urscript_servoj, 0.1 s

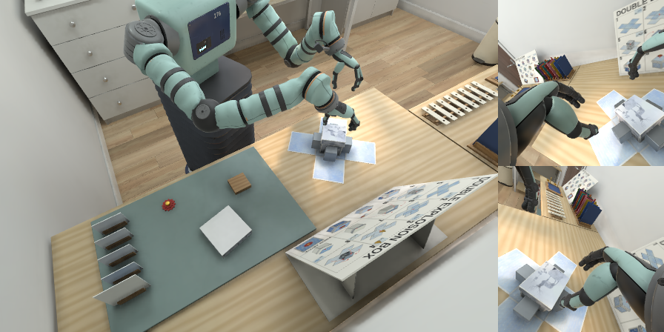R joints 72 23 -43 72 77 -80 51, 613 25 154, -10 19 -98, 89 46 -1, 64, tips 13 1 104, 17 78 105, 3 79 105. L joints 42 17 -7 115 55 -128 98, 552 162 187, 18 -30 -94, -92 -38 -5, 46, tips 13 -10 104, 18 -69 105, 3 -69 105. Torso joints 240. Base. Camera 814 -574 740, -43 42 -80, 75 65 -7
servoj([1.2649, 0.3956, -0.7493, 1.2546, 1.3418, -1.3928, 0.8927]) # right
rq_move(52) # right
set_thumb([0.013, 0.001, 0.104]) # right
set_index([0.017, 0.078, 0.105]) # right
set_middle([0.003, 0.079, 0.105]) # right
servoj([0.7358, 0.2955, -0.1278, 2.0069, 0.9686, -2.2406, 1.7122]) # left
rq_move(111) # left
set_thumb([0.013, -0.010, 0.104]) # left
set_index([0.018, -0.069, 0.105]) # left
set_middle([0.003, -0.069, 0.105]) # left
set_torso([0.240])
set_base([0.000, 0.000, 0.0000])

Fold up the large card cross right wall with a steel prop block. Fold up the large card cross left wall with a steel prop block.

servoj([1.1709, 0.4419, -0.6560, 1.2058, 1.4247, -1.2604, 0.7209]) # right
rq_move(101) # right
set_thumb([0.013, 0.020, 0.104]) # right
set_index([0.017, 0.070, 0.106]) # right
set_middle([0.003, 0.075, 0.105]) # right
servoj([0.6819, 0.2725, -0.2336, 1.9441, 0.7968, -2.0718, 1.7360]) # left
rq_move(110) # left
set_base([0.000, 0.000, -0.0001])
